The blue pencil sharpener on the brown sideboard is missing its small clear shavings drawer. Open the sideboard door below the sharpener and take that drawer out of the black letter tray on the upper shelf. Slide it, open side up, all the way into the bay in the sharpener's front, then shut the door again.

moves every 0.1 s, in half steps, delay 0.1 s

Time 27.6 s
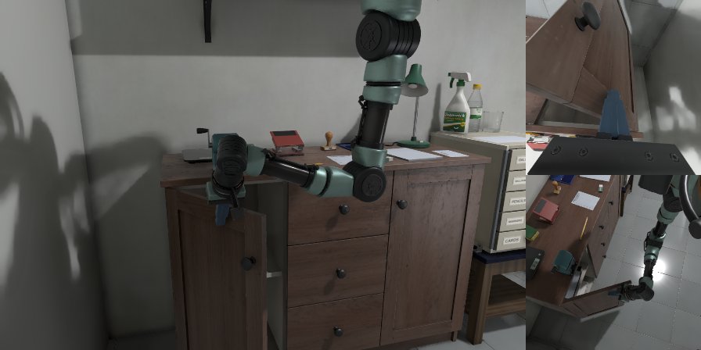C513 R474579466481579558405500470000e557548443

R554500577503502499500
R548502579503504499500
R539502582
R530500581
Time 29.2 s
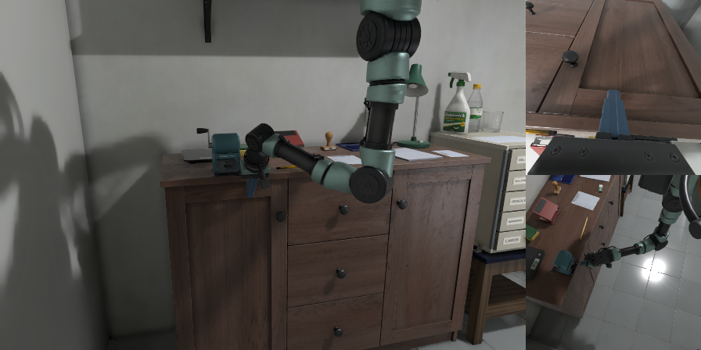C513 R489579522486579559403500476000e559548444

hold
R502500485
R506496464502500501540
R504478444500500500540
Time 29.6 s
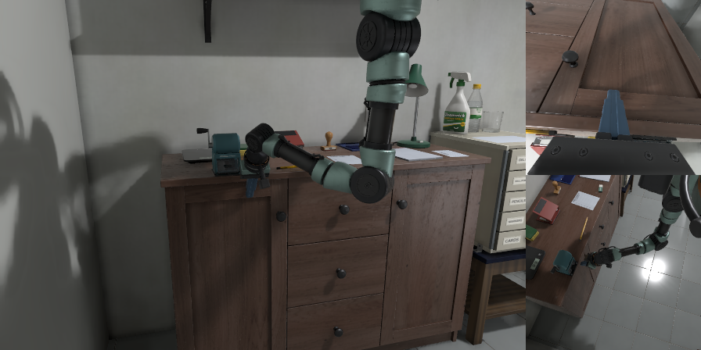C513 R489579518485579560403500476000e560548441

R498458438500500500540
R492450439500500500540
R489452444500500500540
R491462457502500501538
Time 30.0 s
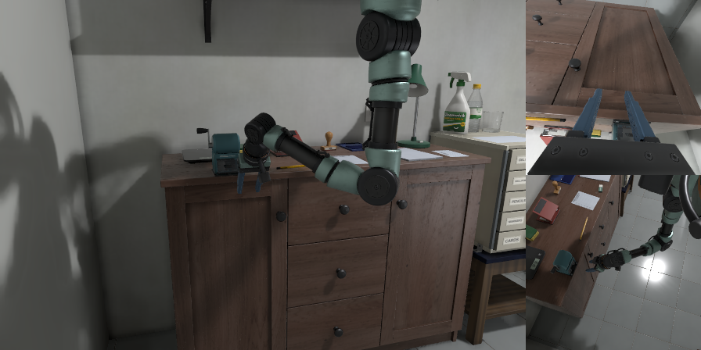C513 R488569505485579560403500476056e561548438

R496476472
R498488487
hold
hold
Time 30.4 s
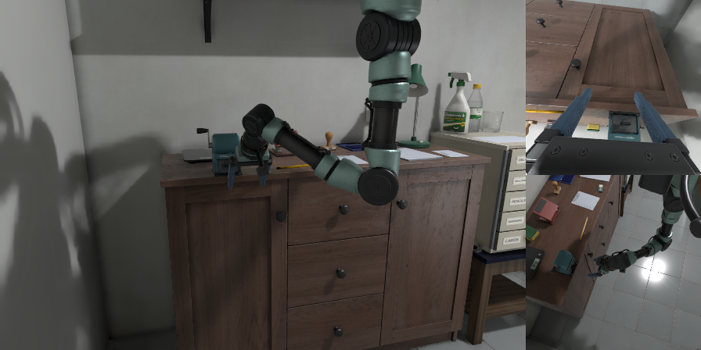C513 R488566501485578560403500476080e561548439

hold
hold
hold
R500500500
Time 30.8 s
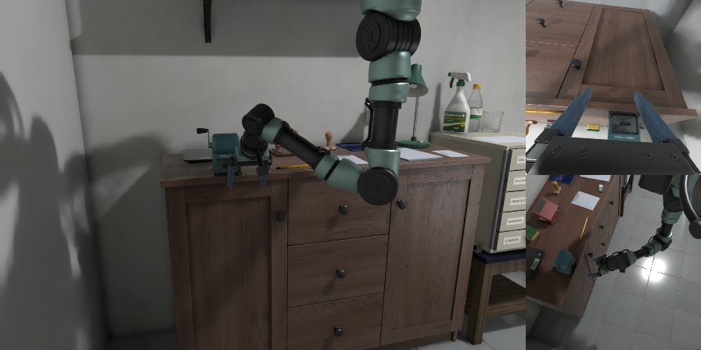C513 R488566501485578560403500476080e561548439

hold
hold
hold
hold
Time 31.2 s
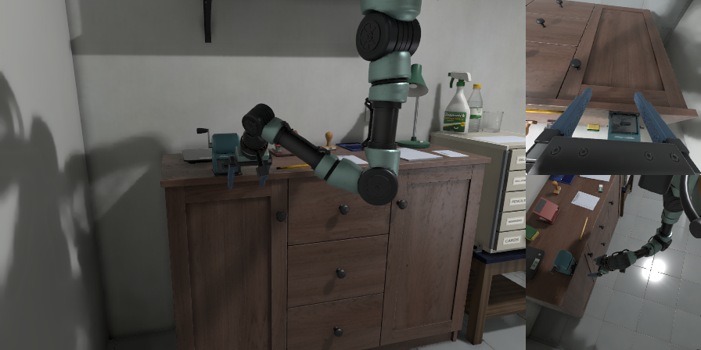C513 R488566501485578560403500476080e561548439

done
